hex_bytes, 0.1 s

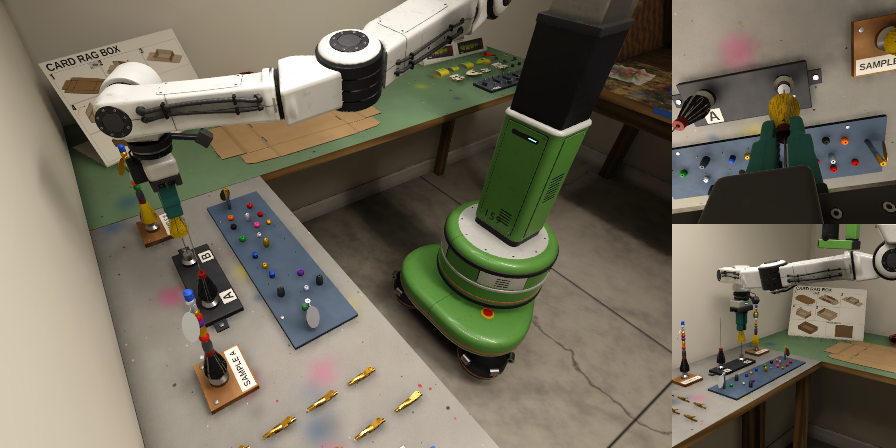R -308 467 588, 0 100 0, -54 0 84, 12. Base. Camera 1447, 0 65 76, 100 0 0

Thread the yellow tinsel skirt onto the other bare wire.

800800800800800800BDB800800800
